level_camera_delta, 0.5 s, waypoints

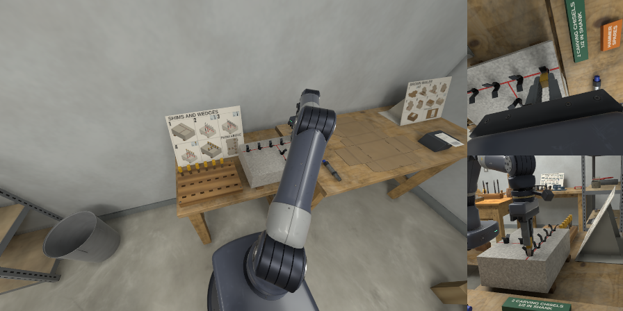R 342 565 668, 0 100 1, 96 0 26, 15. Base. Camera 699, 0 74 68, 100 0 0

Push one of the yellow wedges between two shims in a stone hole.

R501498499500500500513 B500500500
